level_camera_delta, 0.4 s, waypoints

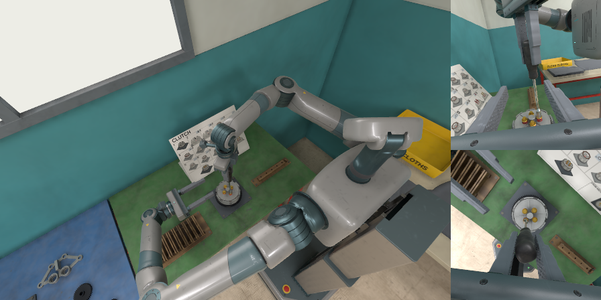R -47 793 463, 0 100 0, 39 0 92, 33. L -146 834 424, 84 3 54, 54 0 -84, 70. Base. Camera 1065, -6 80 60, 100 8 0

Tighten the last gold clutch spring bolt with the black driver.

R501502499500621500467 L500500500 B500500500
